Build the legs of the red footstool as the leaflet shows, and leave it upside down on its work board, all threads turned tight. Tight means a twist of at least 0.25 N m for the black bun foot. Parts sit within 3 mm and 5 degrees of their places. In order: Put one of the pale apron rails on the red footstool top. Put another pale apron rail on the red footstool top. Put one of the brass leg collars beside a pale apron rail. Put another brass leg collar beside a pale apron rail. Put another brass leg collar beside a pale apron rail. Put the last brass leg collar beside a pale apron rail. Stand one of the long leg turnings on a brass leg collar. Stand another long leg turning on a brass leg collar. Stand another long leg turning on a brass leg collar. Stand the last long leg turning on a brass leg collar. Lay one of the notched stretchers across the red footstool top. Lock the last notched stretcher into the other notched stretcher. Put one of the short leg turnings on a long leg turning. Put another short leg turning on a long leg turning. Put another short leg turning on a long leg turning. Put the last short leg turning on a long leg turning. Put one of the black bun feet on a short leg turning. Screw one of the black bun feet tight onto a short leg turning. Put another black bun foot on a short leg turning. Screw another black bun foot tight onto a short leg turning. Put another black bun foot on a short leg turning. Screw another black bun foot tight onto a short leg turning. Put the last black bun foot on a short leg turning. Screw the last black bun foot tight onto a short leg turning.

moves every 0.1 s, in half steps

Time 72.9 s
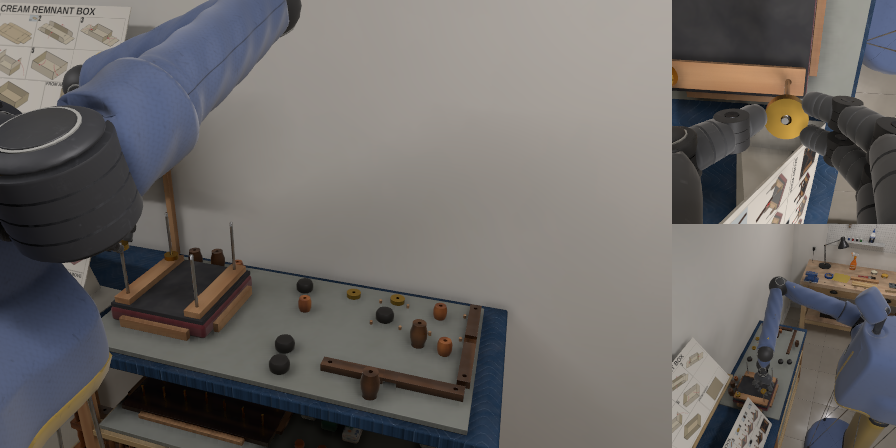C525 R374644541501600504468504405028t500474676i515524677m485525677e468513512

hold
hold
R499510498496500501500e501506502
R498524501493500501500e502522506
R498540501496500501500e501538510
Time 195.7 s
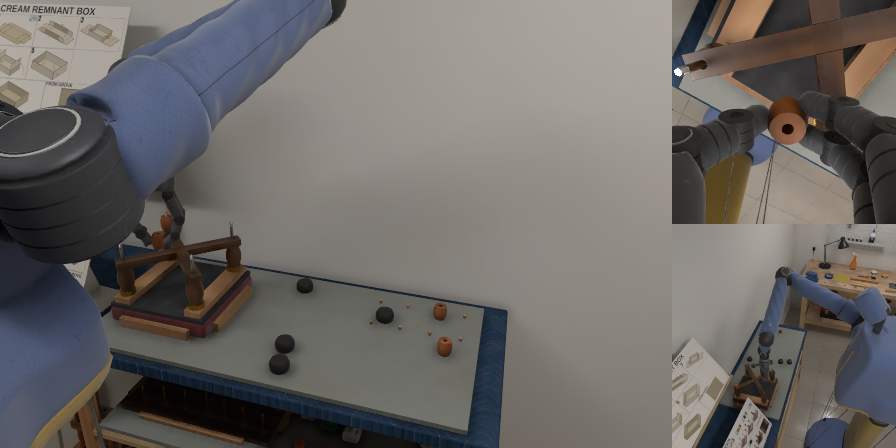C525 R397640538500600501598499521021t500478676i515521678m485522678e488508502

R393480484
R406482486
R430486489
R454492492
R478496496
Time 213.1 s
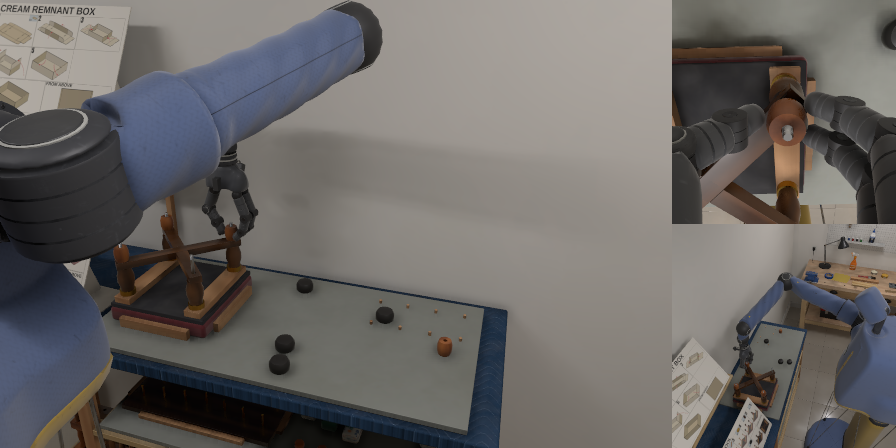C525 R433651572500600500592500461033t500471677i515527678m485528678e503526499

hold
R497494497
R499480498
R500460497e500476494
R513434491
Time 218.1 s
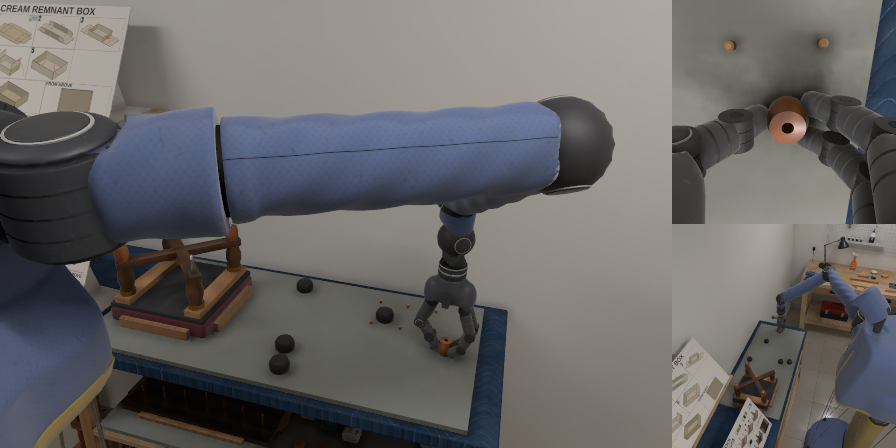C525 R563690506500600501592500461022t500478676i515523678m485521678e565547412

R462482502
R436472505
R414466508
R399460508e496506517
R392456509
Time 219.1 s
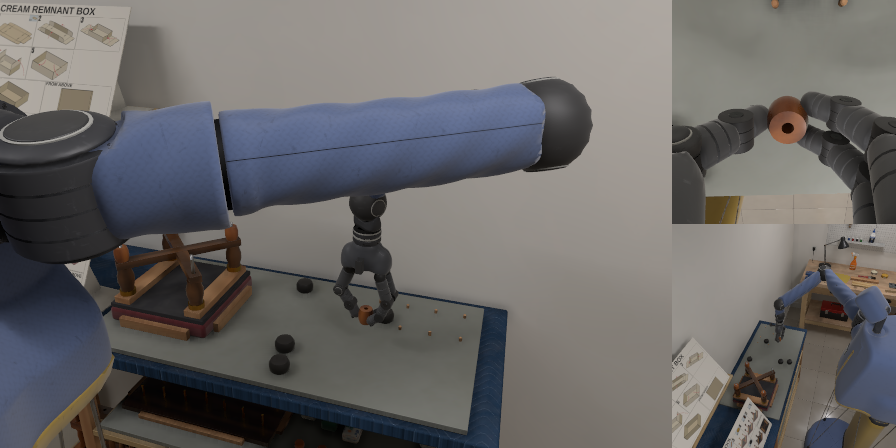C525 R515671511501600501592500461021t500478676i515523678m485521678e562542424

R397460510e477474559
R396458508e474470562
R393458508e473474560
R392458509e470480563
R392456509e464480568
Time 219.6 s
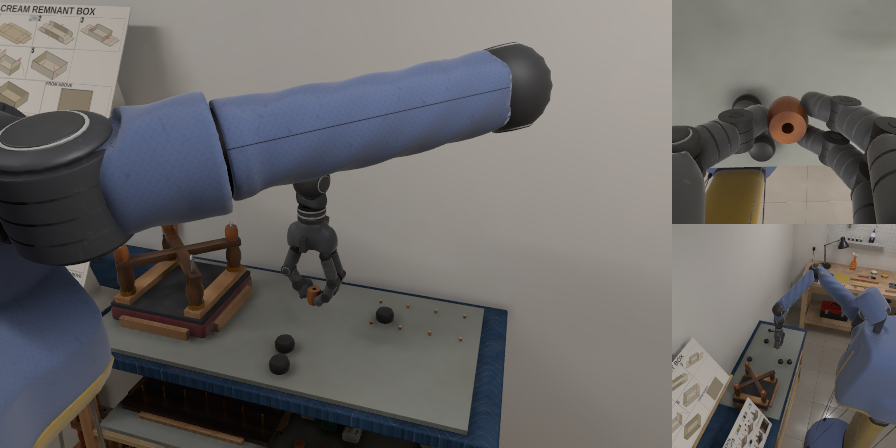C525 R485660513501600501592500461021t500478676i515523678m485521678e554535442

R390454511e459478572
R390456508e455476571
R392456509
R392456509
R390456511
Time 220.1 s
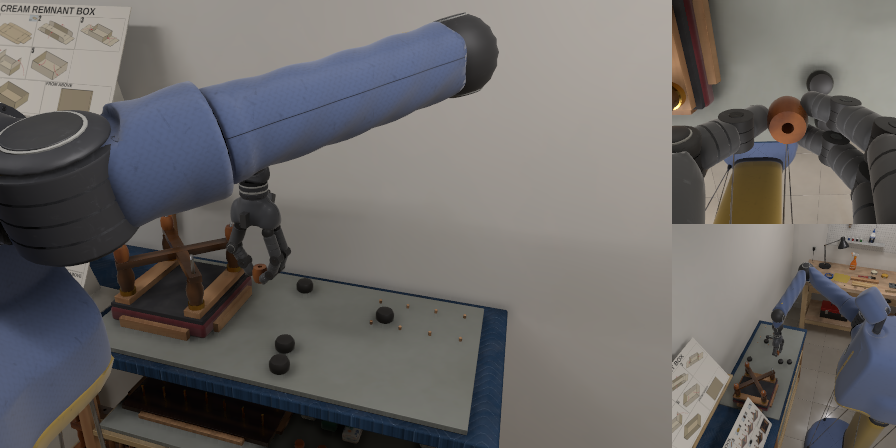C525 R455648517500600501592500461021t500478676i515523678m485521678e541527463

R392458509e438476572
R392458509500500500500e428470573
R390456511e427470569
R397460510e422446557
R409464508e419420544
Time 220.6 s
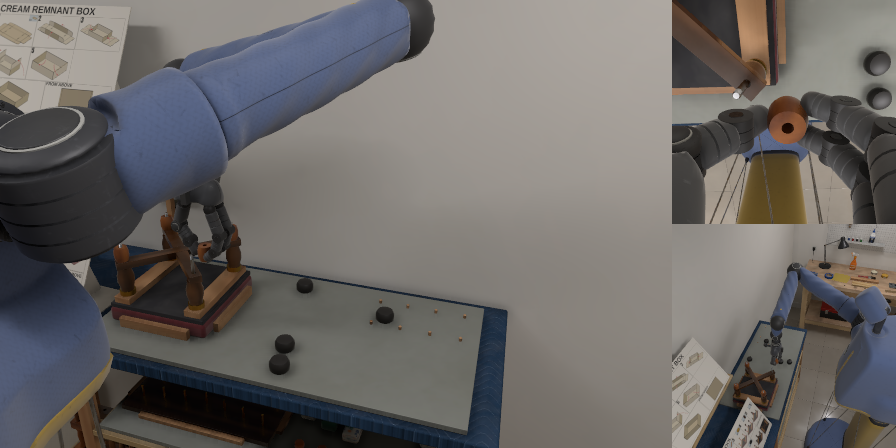C525 R426637520501600501592500461021t500478676i515523678m485521678e519515483

R435482504e441450530
R462502502
R486510499
hold
hold
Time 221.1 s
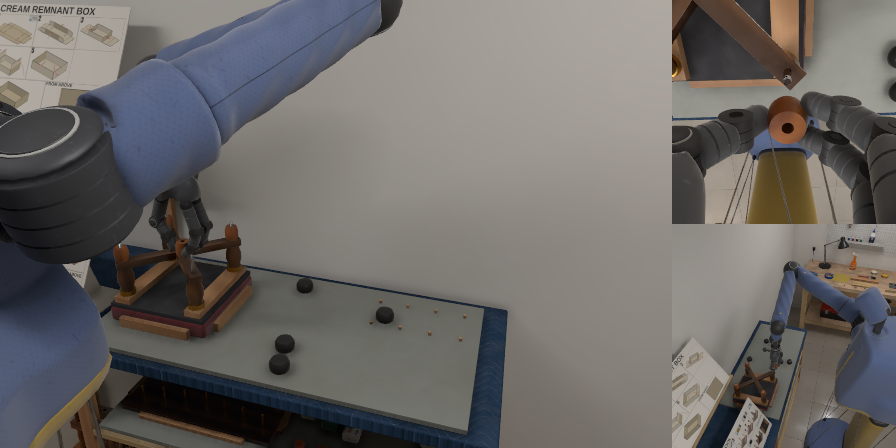C525 R416636520501600501592500461021t500478676i515523678m485521678e510509489

hold
hold
hold
R498498501
R501500504
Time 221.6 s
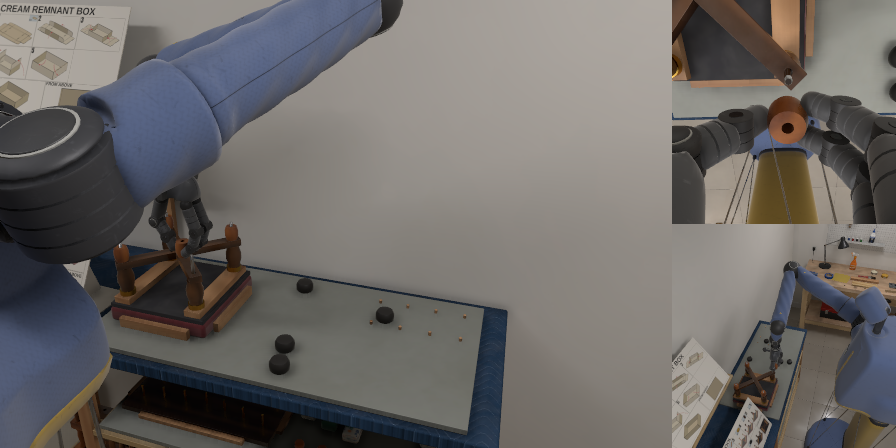C525 R416636521500600501592500461021t500478676i515523678m485521678e510509489

R501500507
R501500507501500502500
R501500507
R501500507501500502500
R499498508
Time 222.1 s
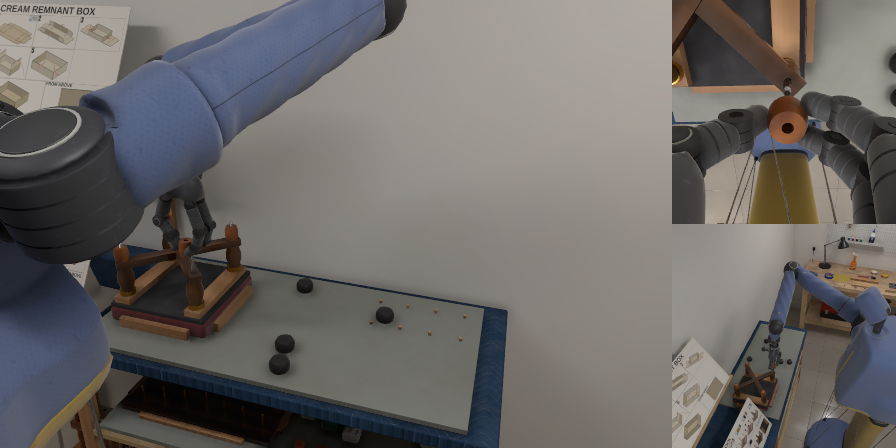C525 R417637523499600501592501461021t500478676i515523678m485521678e511511488

R501498510500500503500
R502500509
R501502507501500502500
R500504506
R500506503
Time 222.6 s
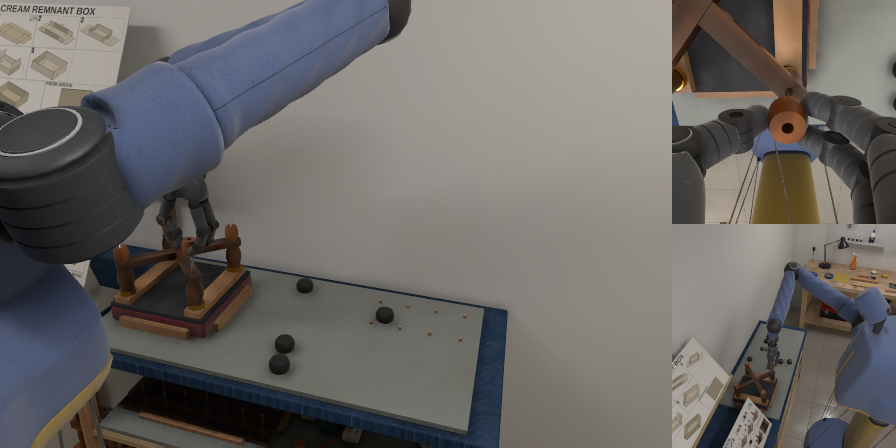C525 R418638526497600502592503461021t500478676i515523678m485521678e513512487

R500506500
R499508498
R497508497
R497508497
R497508497
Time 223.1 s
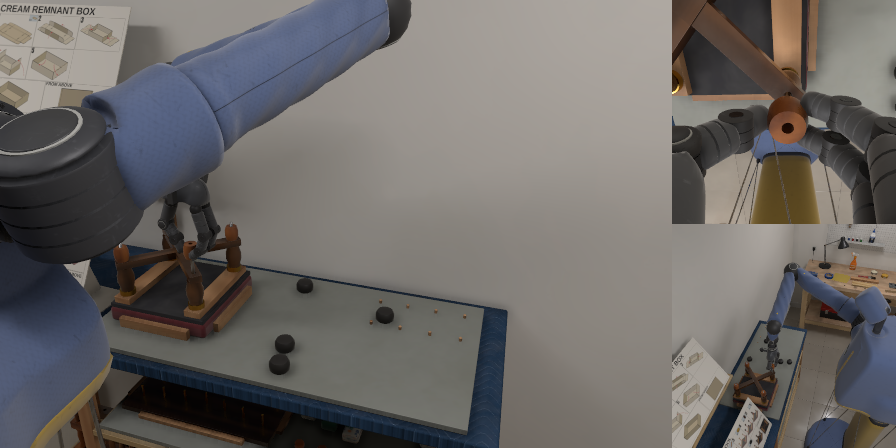C525 R419641526497600502592503461021t500478676i515523678m485521678e513514488

R496508498
R497506500
hold
hold
R496506498500500497500
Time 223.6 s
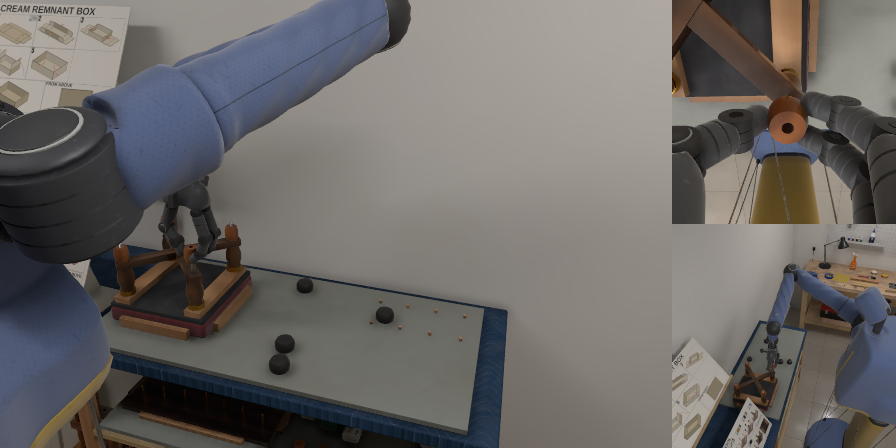C525 R419643526497600502592503461021t500478676i515522677m485521678e513515488

R494516500498500494500
R493524501498500494500
R494528500499502496500
R497524497
R497516497t500508497i500494498m500494498e498510504
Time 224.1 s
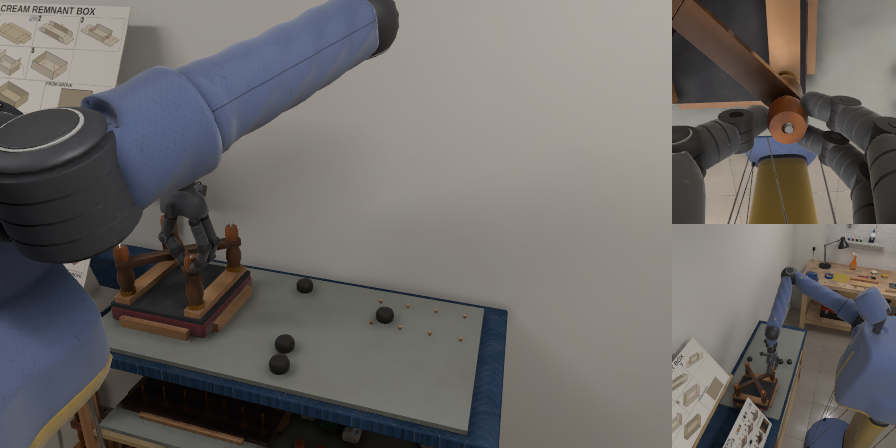C525 R418649526501600500592499460021t500478676i515522677m485521678e509519493

R497508497t500503499i500498499m500498499
Rt500499500i500501500m500501500
Rt500498500i500502500m500502500
Rt500497500i500503500m500503500
R497498500t500496500i500504500m500504500
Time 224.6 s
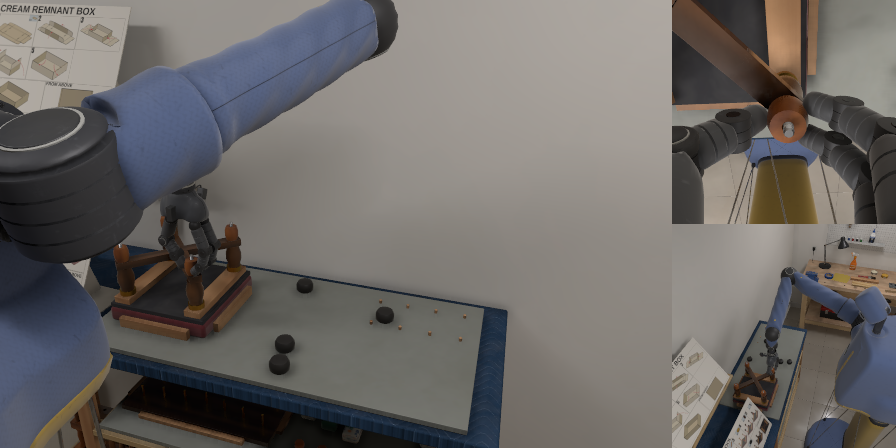C525 R418651526501600500592499460026t500475676i515525678m485523678e509519493

Rt500494500i500505500m500506500
Rm500505500
Rm500504500
R496494498
R497480500
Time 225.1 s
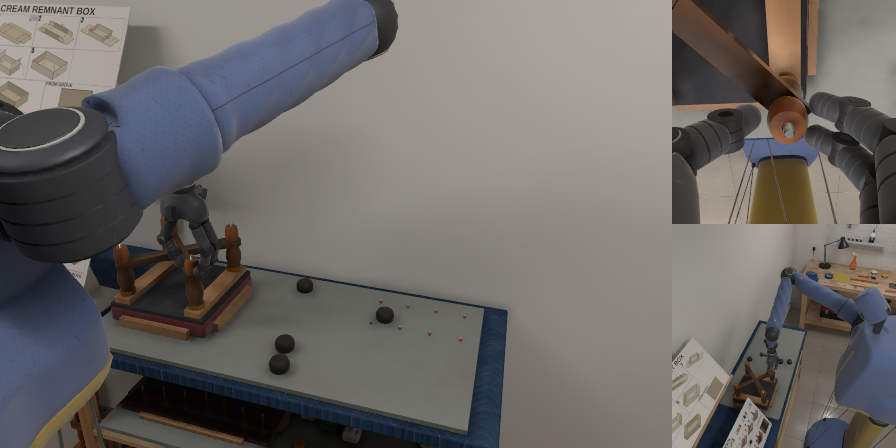C525 R418650526501600500592499460038t500469676i515530678m485530678e509519493

R501464502500498500500t500495500i500505500m500505500
R520450514500494500500t500493500i500507500m500507500
R542452530500490500500
R562486547500484500500
R574528558500480500500e528516481
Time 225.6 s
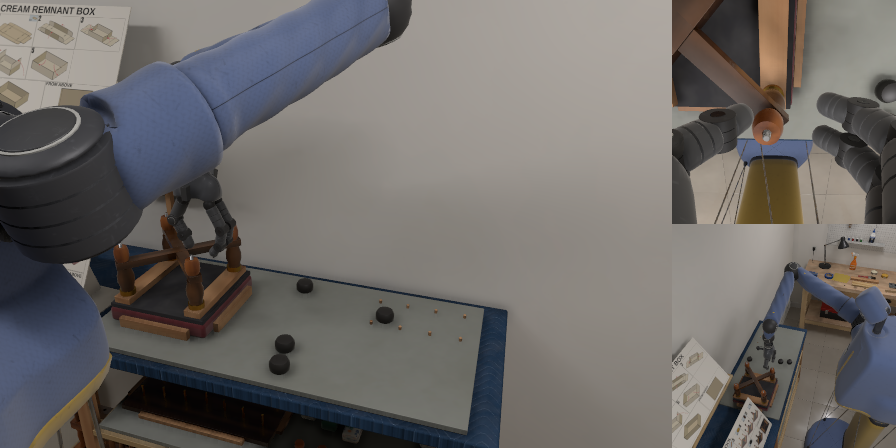C525 R427642533501600501595500468051t500463676i515536678m485536678e514514487

R579548561498480501500
R579548561500480500500
R580548558502480499500
R580548558502480499500
R580550558502480499500e511528498
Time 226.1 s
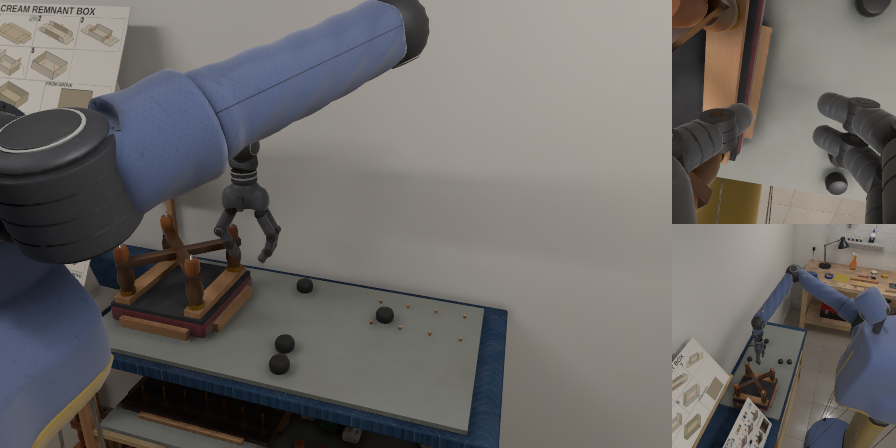C525 R450656550500600499599500487052t500462676i515537678m485537678e521522484

R578548559503480500500e508528501
R579548561503480500500e504530505
R578548559502482499500
R573544556502482499500
R563538548504484499500
